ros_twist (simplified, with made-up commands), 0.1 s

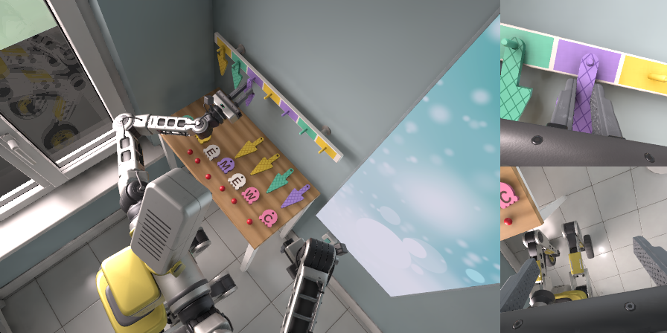R 330 -233 286, 0 0 -100, 0 -100 0, 110. L 545 350 275, 94 12 31, 12 -99 0, 18. Base. Camera 98 -226 1178, 29 32 -90, 84 -54 8

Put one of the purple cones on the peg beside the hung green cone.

right_twist: {linear: {x: 0.000, y: 0.000, z: 0.000}, angular: {x: 0.00, y: 0.00, z: 0.00}}
right_gripper: {position: 0.110}
left_twist: {linear: {x: 0.024, y: 0.007, z: 0.000}, angular: {x: 0.00, y: 0.00, z: 0.00}}
left_gripper: {position: 0.000}
cmd_vel: {linear: {x: 0.000, y: 0.000}, angular: {z: 0.00}}
